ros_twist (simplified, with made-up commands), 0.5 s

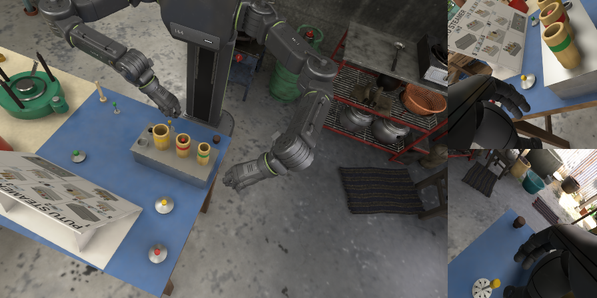R 419 22 105, 1 0 -100, 1 100 0, 30, tips 12 18 104, 20 60 105, 5 60 105, -8 33 55, -18 33 50. L 605 320 152, 0 0 -100, -42 91 0, 32, tips 13 -17 105, 20 -62 105, 5 -62 105, -8 -34 56, -18 -33 50. Base. Camera 929 285 805, -53 -5 -84, -30 94 14

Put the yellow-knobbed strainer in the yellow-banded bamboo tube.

right_twist: {linear: {x: 0.000, y: 0.000, z: -0.016}, angular: {x: 0.00, y: 0.01, z: 0.00}}
right_gripper: {position: 0.030}
right_thumb: {thumb_x: 0.000, thumb_y: 0.000, thumb_z: 0.000}
right_index: {index_x: 0.000, index_y: 0.000, index_z: 0.000}
right_middle: {middle_x: 0.000, middle_y: 0.000, middle_z: 0.000}
right_ring: {ring_x: 0.000, ring_y: 0.000, ring_z: 0.000}
right_little: {little_x: 0.000, little_y: 0.000, little_z: 0.000}
left_twist: {linear: {x: 0.000, y: 0.000, z: 0.000}, angular: {x: 0.00, y: 0.00, z: 0.00}}
left_gripper: {position: 0.032}
left_thumb: {thumb_x: 0.000, thumb_y: 0.000, thumb_z: 0.000}
left_index: {index_x: 0.000, index_y: 0.000, index_z: 0.000}
left_middle: {middle_x: 0.000, middle_y: 0.000, middle_z: 0.000}
left_ring: {ring_x: 0.000, ring_y: 0.000, ring_z: 0.000}
left_little: {little_x: 0.000, little_y: 0.000, little_z: 0.000}
cmd_vel: {linear: {x: 0.000, y: 0.000}, angular: {z: 0.000}}
